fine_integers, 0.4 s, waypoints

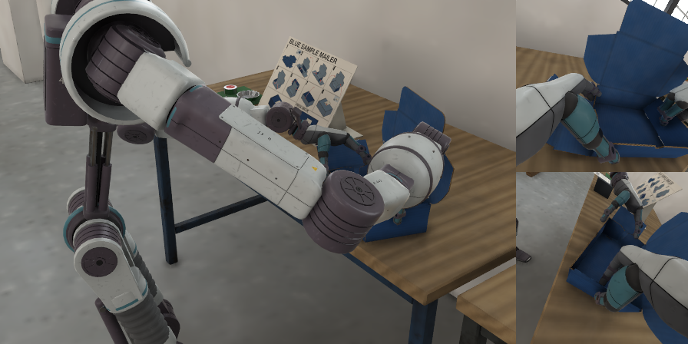R 658 -136 864, -1 -15 -99, 3 99 -15, 6, tips 22 40 152, 24 77 154, 9 54 85. L 644 113 878, 14 -75 -65, -99 -15 -4, 119, tips 21 17 150, 32 -132 152, 4 -135 153. Base. Camera -107 -1374 1741, 27 84 -47, 95 -31 -2
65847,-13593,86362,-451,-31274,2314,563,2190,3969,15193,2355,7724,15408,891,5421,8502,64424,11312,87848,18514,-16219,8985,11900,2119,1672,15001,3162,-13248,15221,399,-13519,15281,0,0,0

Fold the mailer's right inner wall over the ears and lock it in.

65655,-13986,86130,-664,-31257,2493,0,2420,6121,14533,2757,5346,14565,894,5529,8029,64417,11253,87649,18457,-16159,8910,11900,2115,1725,15017,2261,-13442,15031,1114,-12813,15386,10,3,3
